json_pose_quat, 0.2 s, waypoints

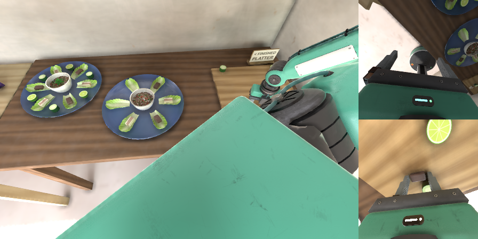R 217 -607 34, 1 0 -100, -84 -54 0, 50. L 609 202 351, 0 0 -100, 0 -100 0, 110. Head -40 58. Camera 106 -46 643, 40 -34 -85, -64 -77 0
{"right": {"position": [0.217, -0.607, 0.034], "rotation": [0.000, -0.878, 0.479, -0.003], "gripper": 0.050}, "left": {"position": [0.609, 0.202, 0.351], "rotation": [0.000, -1.000, 0.000, 0.001], "gripper": 0.110}, "head": [-0.700, 1.011]}

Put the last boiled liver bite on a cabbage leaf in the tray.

{"right": {"position": [0.218, -0.607, 0.034], "gripper": 0.039}, "left": {"position": [0.609, 0.203, 0.351], "rotation": [0.000, -1.000, -0.004, 0.001]}}
